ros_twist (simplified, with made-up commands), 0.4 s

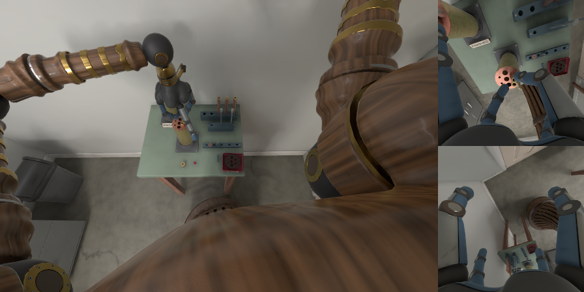R 108 -751 427, 0 0 -100, 0 100 0, 195, tips 0 -110 179, 109 0 179, 0 109 179, -109 0 179. L 551 -32 247, -2 0 -100, 13 -99 0, 23, tips 0 22 179, 145 0 158, 0 -20 178, -145 0 159. Base. Camera 94 -26 829, 39 -16 -91, -37 -93 0

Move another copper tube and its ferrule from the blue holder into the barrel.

right_twist: {linear: {x: -0.001, y: 0.000, z: 0.000}, angular: {x: 0.00, y: 0.00, z: 0.00}}
right_gripper: {position: 0.195}
right_thumb: {thumb_x: 0.000, thumb_y: 0.000, thumb_z: 0.000}
right_index: {index_x: 0.000, index_y: 0.000, index_z: 0.000}
right_middle: {middle_x: 0.000, middle_y: 0.000, middle_z: 0.000}
right_ring: {ring_x: 0.000, ring_y: 0.000, ring_z: 0.000}
left_twist: {linear: {x: -0.007, y: 0.000, z: 0.008}, angular: {x: 0.00, y: -0.04, z: 0.00}}
left_gripper: {position: 0.025}
left_thumb: {thumb_x: 0.000, thumb_y: 0.000, thumb_z: 0.000}
left_index: {index_x: 0.000, index_y: 0.000, index_z: 0.000}
left_middle: {middle_x: 0.000, middle_y: 0.000, middle_z: 0.000}
left_ring: {ring_x: 0.000, ring_y: 0.000, ring_z: 0.000}
cmd_vel: {linear: {x: 0.000, y: 0.000}, angular: {z: 0.000}}
